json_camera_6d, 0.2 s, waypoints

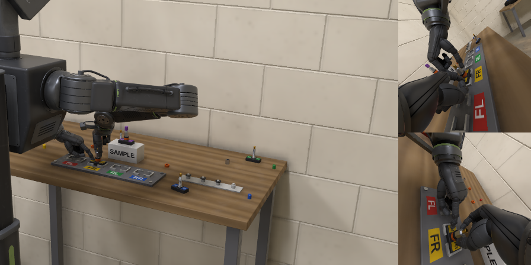R -354 71 1798, -5 95 31, -35 -31 88, 9, tips 10 25 105, 16 55 105, 5 38 59, -8 34 52, -18 34 47. L -430 99 1824, 17 93 32, -98 18 -1, 0, tips 27 -65 79, 24 -93 102, 5 -34 54, -9 -32 49, -19 -31 46. Base. Camera 1567, 5 -95 -31
{"right": {"position": [-0.354, 0.071, 1.798], "rotation": [-0.934, 0.067, -0.350, -0.353, -0.311, 0.883], "gripper": 0.009, "thumb": [0.010, 0.025, 0.105], "index": [0.016, 0.055, 0.105], "middle": [0.005, 0.038, 0.059], "ring": [-0.008, 0.034, 0.052], "little": [-0.018, 0.034, 0.047]}, "left": {"position": [-0.430, 0.099, 1.824], "rotation": [0.063, 0.314, -0.947, -0.983, 0.181, -0.006], "gripper": 0.000, "thumb": [0.027, -0.065, 0.079], "index": [0.024, -0.093, 0.102], "middle": [0.005, -0.034, 0.054], "ring": [-0.009, -0.032, 0.049], "little": [-0.019, -0.031, 0.046]}, "base": [0.000, 0.000, 0.000]}

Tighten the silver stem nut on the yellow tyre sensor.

{"right": {"position": [-0.353, 0.071, 1.798], "rotation": [-0.934, 0.067, -0.350, -0.353, -0.310, 0.883], "gripper": 0.001, "thumb": [0.001, 0.031, 0.105], "index": [0.024, 0.049, 0.105], "middle": [0.005, 0.038, 0.058], "ring": [-0.009, 0.034, 0.051], "little": [-0.018, 0.034, 0.047]}, "left": {"position": [-0.430, 0.102, 1.825], "rotation": [0.064, 0.316, -0.947, -0.986, 0.167, -0.011], "gripper": 0.000, "thumb": [0.027, -0.065, 0.079], "index": [0.024, -0.086, 0.104], "middle": [0.005, -0.033, 0.054], "ring": [-0.009, -0.032, 0.049], "little": [-0.019, -0.031, 0.045]}, "base": [0.000, 0.000, 0.000]}
